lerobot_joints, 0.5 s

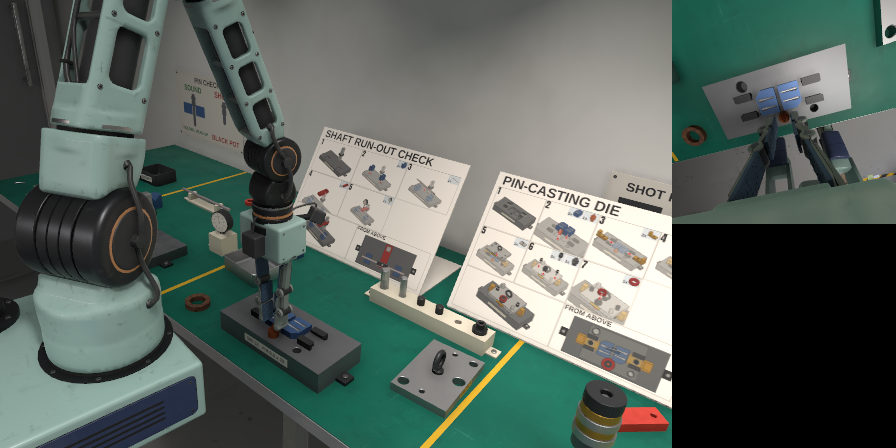R joints -33 17 -22 143 17 22 -11, 314 61 87, 0 0 -100, 12 -99 0, 25. Torso joints 370. Base. Camera -115 -551 601, 62 67 -42, 75 -66 5
{"j1.pos": -32.5, "j2.pos": 17.2, "j3.pos": -21.6, "j4.pos": 142.8, "j5.pos": 16.7, "j6.pos": 21.9, "j7.pos": -10.8, "grip.pos": 18, "t1.pos": 369.7, "forward.pos": 0.0, "left.pos": 0.0, "turn_left.pos": 0.0}

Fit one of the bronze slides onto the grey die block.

{"j1.pos": -35.3, "j2.pos": 13.5, "j3.pos": -24.5, "j4.pos": 142.4, "j5.pos": 12.5, "j6.pos": 25.8, "j7.pos": -6.9, "grip.pos": 18, "t1.pos": 369.7, "forward.pos": 0.0, "left.pos": 0.0, "turn_left.pos": 0.0}
